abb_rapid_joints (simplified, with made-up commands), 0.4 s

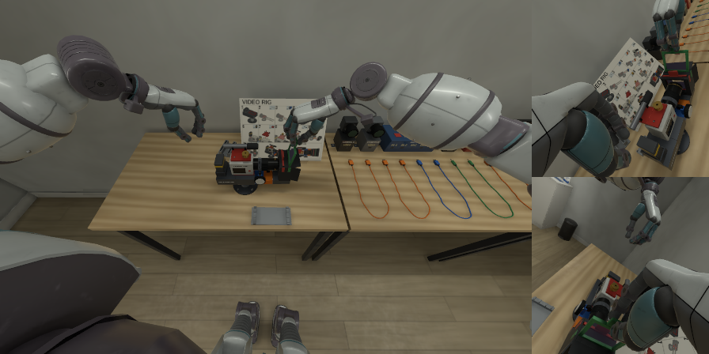R joints 78 48 -75 108 110 -55 -47, 576 -28 295, 4 22 -98, -10 97 21, 1, tips 22 45 153, 34 66 155, 9 68 155. L joints 39 78 -26 133 75 -66 19, 499 302 347, 1 0 -100, -86 50 -1, 15, tips 21 -40 153, 33 -75 154, 9 -76 155. Torso joints 568. Base. Head 8 54. Camera 100 10 718, 58 8 -81, 14 -99 0
T_ROB_R: MoveAbsJ [78.4,47.5,-74.8,107.6,109.9,-55.4,-47.3], v10, fine, tool0;
T_ROB_R: g_MoveTo 1.2;
T_ROB_R: Set_thumb [21.7,44.9,153.1];
T_ROB_R: Set_index [34.3,65.6,155.0];
T_ROB_R: Set_middle [8.8,67.5,154.6];
T_ROB_L: MoveAbsJ [39.1,78.3,-26.0,132.8,74.8,-66.0,19.3], v10, fine, tool0;
T_ROB_L: g_MoveTo 14.5;
T_ROB_L: Set_thumb [21.0,-40.4,153.0];
T_ROB_L: Set_index [33.2,-75.1,154.4];
T_ROB_L: Set_middle [9.3,-75.7,154.6];
Set_torso [567.8];
Set_base [0.0,0.0,0.0];
Set_head [8.2,54.1];

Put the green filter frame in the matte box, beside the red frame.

T_ROB_R: MoveAbsJ [83.0,44.3,-78.7,107.0,105.4,-58.5,-40.9], v50, fine, tool0;
T_ROB_R: g_MoveTo 0.0;
T_ROB_R: Set_thumb [24.3,58.0,149.1];
T_ROB_R: Set_index [32.5,58.6,152.5];
T_ROB_R: Set_middle [8.3,62.1,152.2];
T_ROB_L: MoveAbsJ [39.2,78.5,-25.9,132.9,74.9,-65.9,19.3], v10, fine, tool0;
T_ROB_L: g_MoveTo 14.7;
T_ROB_L: Set_thumb [21.0,-40.2,153.1];
T_ROB_L: Set_index [33.1,-74.4,154.3];
Set_base [0.0,-0.1,0.0];
